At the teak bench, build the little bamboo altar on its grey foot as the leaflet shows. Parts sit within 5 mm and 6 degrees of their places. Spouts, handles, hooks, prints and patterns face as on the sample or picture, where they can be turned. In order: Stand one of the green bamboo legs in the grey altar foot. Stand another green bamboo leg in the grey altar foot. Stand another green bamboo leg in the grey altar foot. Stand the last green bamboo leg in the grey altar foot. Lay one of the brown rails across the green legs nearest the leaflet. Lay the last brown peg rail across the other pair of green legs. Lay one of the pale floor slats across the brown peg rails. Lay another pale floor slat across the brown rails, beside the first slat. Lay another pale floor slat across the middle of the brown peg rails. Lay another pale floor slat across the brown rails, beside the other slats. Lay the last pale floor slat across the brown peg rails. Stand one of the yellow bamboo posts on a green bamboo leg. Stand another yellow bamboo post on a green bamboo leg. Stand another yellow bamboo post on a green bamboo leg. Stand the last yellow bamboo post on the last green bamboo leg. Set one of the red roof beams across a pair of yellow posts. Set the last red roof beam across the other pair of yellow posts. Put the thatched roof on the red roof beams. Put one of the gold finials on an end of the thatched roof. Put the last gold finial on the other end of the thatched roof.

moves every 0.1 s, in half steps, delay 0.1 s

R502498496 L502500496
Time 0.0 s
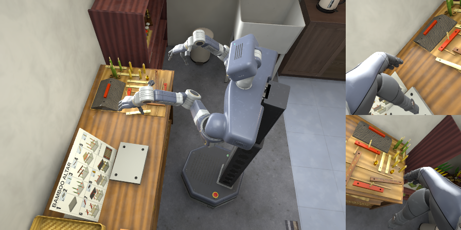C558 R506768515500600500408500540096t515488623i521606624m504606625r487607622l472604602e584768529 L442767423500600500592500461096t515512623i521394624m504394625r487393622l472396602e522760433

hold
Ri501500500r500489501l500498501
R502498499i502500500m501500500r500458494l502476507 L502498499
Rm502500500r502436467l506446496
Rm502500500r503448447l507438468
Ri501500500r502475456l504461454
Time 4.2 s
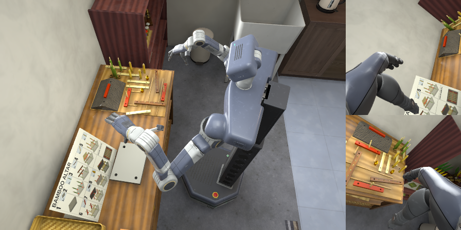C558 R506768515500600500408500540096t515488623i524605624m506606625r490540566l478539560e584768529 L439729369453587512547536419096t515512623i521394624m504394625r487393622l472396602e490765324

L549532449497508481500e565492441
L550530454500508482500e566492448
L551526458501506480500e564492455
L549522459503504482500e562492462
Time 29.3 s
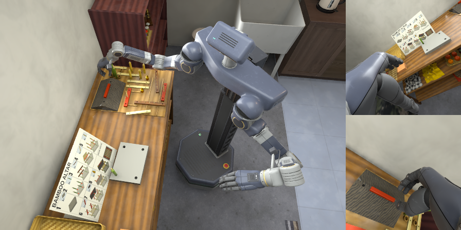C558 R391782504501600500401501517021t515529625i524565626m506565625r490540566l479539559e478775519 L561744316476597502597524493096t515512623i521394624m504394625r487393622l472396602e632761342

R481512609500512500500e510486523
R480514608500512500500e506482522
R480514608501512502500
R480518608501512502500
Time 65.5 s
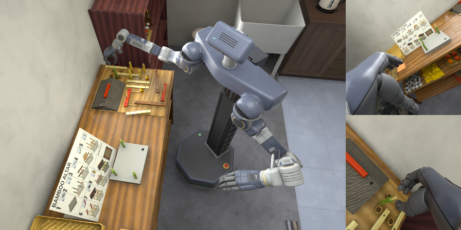C558 R391799543500600500401500487021t515529625i524565625m506565626r490540566l478539560e488771531 L561744316476597502597524493096t515512623i521394624m504394625r487393622l472396602e632761342

hold
R503498500
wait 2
R503504500
R503512500
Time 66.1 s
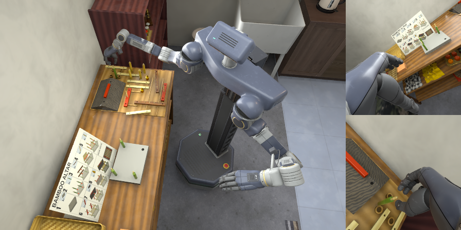C558 R391799543500600500401500487021t515529625i524565625m506565626r490540566l478539560e488771531 L561744316476597502597524493096t515512623i521394624m504394625r487393622l472396602e632761342

R503528500
R503540500
R503548500
R501548502
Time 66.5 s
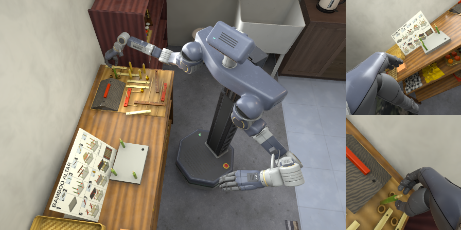C558 R391806543500600500401500487021t515529625i524565625m506565626r490540566l478539560e488773530 L561744316476597502597524493096t515512623i521394624m504394625r487393622l472396602e632761342

R501542502
R503532500e506508498
R502520499
R501510502t500505500i500496500m500495500
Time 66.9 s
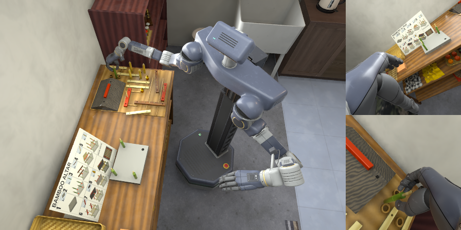C558 R391815543500600500401500487021t515529625i524565625m506565626r490540566l478539560e489776528 L561744316476597502597524493096t515512623i521394624m504394625r487393622l472396602e632761342

R503504500t500506500i500495500
R503502500m500494500
Rt500503499i499499500m500498499
Rt500507498i499497499m500497498r500500499l500501499
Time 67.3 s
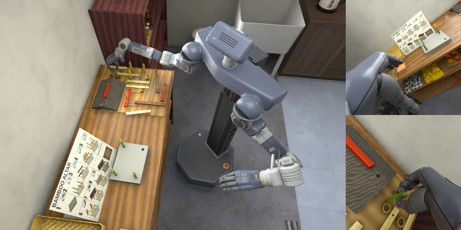C558 R391816543500600500401500487011t515534625i524560625m506560626r490540566l478539560e490777527 L561744316476597502597524493096t515512623i521394624m504394625r487393622l472396602e632761342

Rt500508497m500496498r500500497l501500497
Rt500506498m500497499
Rr500500497l501501497
Ri499497499m500497499r500500497l501500497
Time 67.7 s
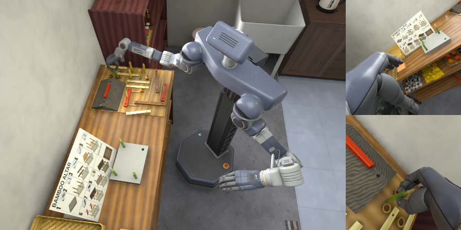C558 R391816543500600500401500487009t515536624i524560625m506559625r491540563l479539557e490777527 L561744316476597502597524493096t515512623i521394624m504394625r487393622l472396602e632761342

Rt500506499
R503488500r500500497l500500498
R503476497r499500497l500500498
R508448488l500501498
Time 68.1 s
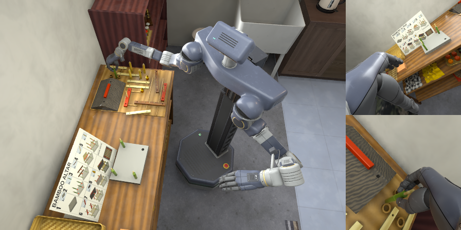C558 R391815543500600500401500487009t515536624i523560625m506559625r491540560l479539554e490777528 L561744316476597502597524493096t515512623i521394624m504394625r487393622l472396602e632761342

R514426474i500497499r499501498
R525422449t500505498l500501499
R535432427497500500500r500502499l500501499e515506505
R541446413
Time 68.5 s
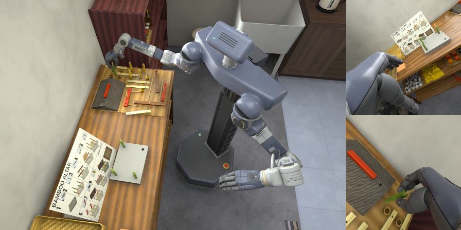C558 R394800534499600500401499487009t515535624i524560625m506559625r490541558l479540552e491776529 L561744317476597502597524493096t515512623i521394624m504394625r487393622l472396602e632761342

R544456408t500507498
R545466402t501508497i499496499m500496498r500501499
R543472401l500501499e505516488
R545480400t501508498e502514487
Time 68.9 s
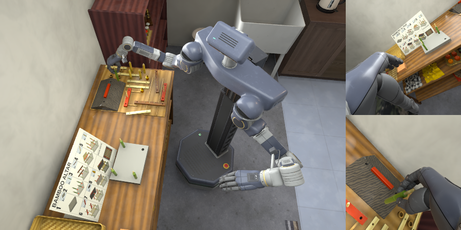C558 R403791513499600499401499487009t515536624i524560625m506559625r490542557l478541552e494780527 L561744316476597502597524493096t515512623i521394624m504394625r487393622l472396602e632761342

R546484401
R546486401
R546488401
R546492401497498500500e485510476
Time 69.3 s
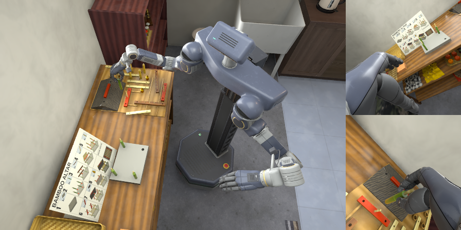C558 R412788491499600499401499487008t515536624i523560625m506559625r490543556l478542551e494784523 L561744316476597502597524493096t515512623i521394624m504394625r487393622l472396602e632761342

R546494401e480506477
R546496401e475504471
R545500400499500498500e470504465
R545502400e466502461
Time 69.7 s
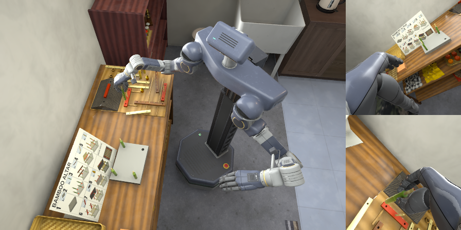C558 R421787469499600498401499486008t515536624i523560625m506559625r490543556l478542551e489786518 L561744316476597502597524493096t515512623i521394624m504394625r487393622l472396602e632761342

R546504401e463500458
R546506401t500507498m500497499r500501499e462500454
R545508402e461498446
R545510402e461498441
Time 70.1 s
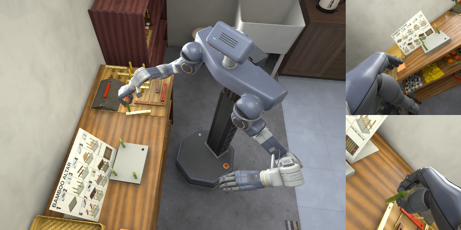C558 R430788446500600498401499486009t515536624i523560625m506559625r490543556l478542551e481786509 L561744316476597502597524493096t515512623i521394624m504394625r487393622l472396602e632761342

R545512402497500500500e463496437
R545516402e466496431
R545518402e472494426
R545522402t500506498i500497499e478494423
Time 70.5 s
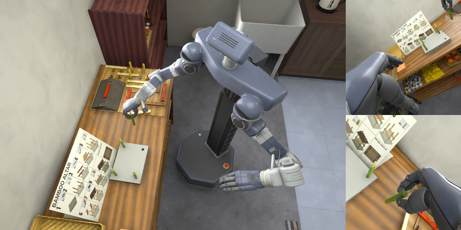C558 R438791424500600497401499487009t515536624i523560625m506559625r490543556l478542551e473785495 L561744316476597502597524493096t515512623i521394624m504394625r487393622l472396602e632761342

R545526405e485496422
R543534409e494498426
R541540413e502500432
R533546431e510506451
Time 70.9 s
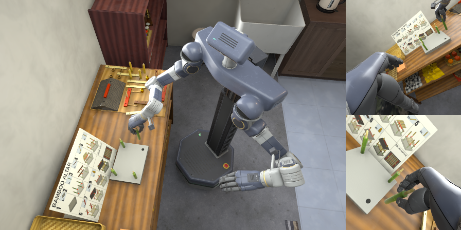C558 R447798402500600497401499487009t515536624i524560625m506559625r490543556l478542551e469784479 L561744316476597502597524493096t515512623i521394624m504394625r487393622l472396602e632761342

R523548453t500508498i499496499m500496499e513510473
R510536478497500500500
R503522495
R500508503t501507498
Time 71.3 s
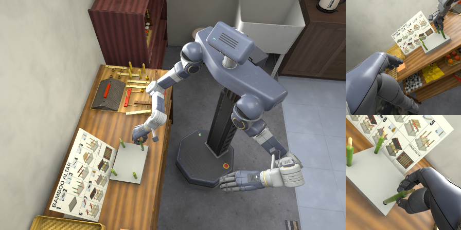C558 R451807393500600497401499487008t515536624i524560625m506559626r490543556l478542551e471785471 L562744316476597502597524493096t515512623i521394624m504394625r487393622l472396602e632761343

Rt500506498i499497499
Rt500505498m500497498r500499501
Rt500504499i500498499m500497499l501499501
Rr500499502l501499502
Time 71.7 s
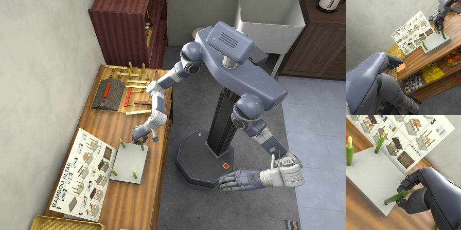C558 R451808393500600496401499487009t515535624i524559625m506559625r490543556l478542551e471786471 L562744316476597502597524493096t515512623i521394624m504394625r487393622l472396602e632761343

Rt501506498i500497499
Rt501507498m499496498
R500500506r499500499l500500499
hold
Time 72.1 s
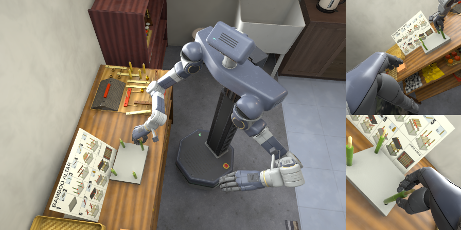C558 R451808393500600496401499487008t515536624i524559625m506559625r490542558l479541553e471786471 L561744316476597502597524493096t515512623i521394624m504394625r487393622l472396602e632761342

Rt500507498r500501499
R500498503i499496499r500501499l500501499
Rt500508498
R500500503
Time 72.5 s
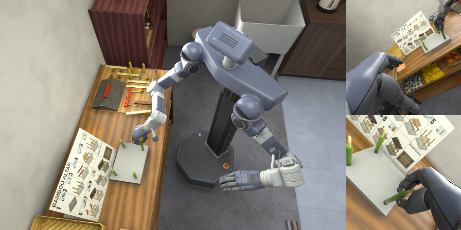C558 R451808393500600496401499486008t515536624i524559625m506558625r490543556l478542551e471786472 L561744316476597502597524493096t515512623i521394624m504394625r487393622l472396602e632761342

R500502503501500502500
R501506504
R501510504503500503500t500506498i499497499
R501512504t500505498m500497499l501500501
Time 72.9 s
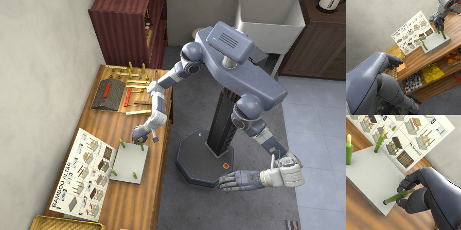C558 R451809393499600497401499486008t515536624i524559625m505558625r490543556l478542551e472786472 L561744316476597502597524493096t515512623i521394624m504394625r487393622l472396602e632761342

R501512502m501498499r500500501l501499501
R500512503r500499501
R500512503t501506498m500497499
R500510503t501508498i499496499m500496499
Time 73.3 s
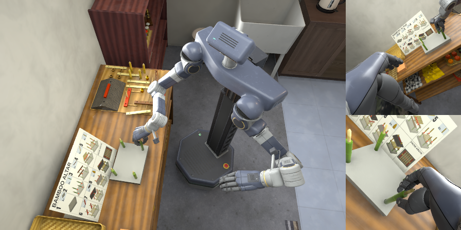C558 R450812394498600498401498487008t515536624i524559625m506559625r490542557l479541552e473787472 L562744316476597502597524493096t515512623i521394624m504394625r487393622l472396602e632761342

R501508502r500501499
R501508502t501508498i499495499l500501499
hold
hold
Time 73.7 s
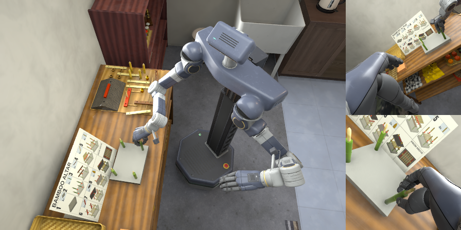C558 R450812393498600498401498487008t515536624i524559625m506558625r490543557l478542551e473788473 L562744316476597502597524493096t515512623i521394624m504394625r487393622l472396602e632761342

R501504504t500506499i499496499
Rt500505499i499497499m500497499
Rt500503499i500499499m500499499
R503502503t500501499i501500500m500501500
R503500503t500499499i500502500m500502500
